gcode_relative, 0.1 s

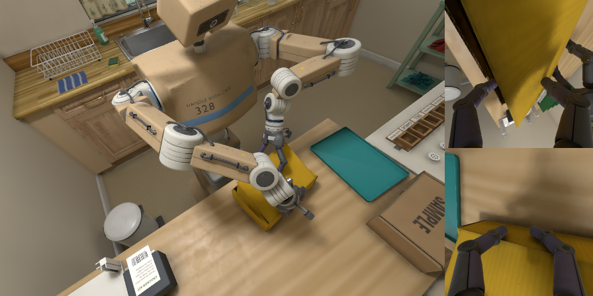R 515 18 917, 9 41 -91, 11 -91 -41, 36, tips 0 -27 146, 0 26 146. L 374 18 968, 40 -43 -81, 91 11 39, 71, tips 0 45 146, 0 -43 147. Base. Camera 629 -269 1609, -55 25 -80, 55 83 -12

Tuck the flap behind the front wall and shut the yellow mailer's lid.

T1 G91 G1 X0.0 Y0.0 Z0.0 A0.0 B0.0 C0.0 S36.4
T2 G91 G1 X-0.2 Y0.4 Z-0.5 A-0.2 B0.9 C0.0 S55.9
T2 M100 (thumb) 0.0 -1.2 0.1
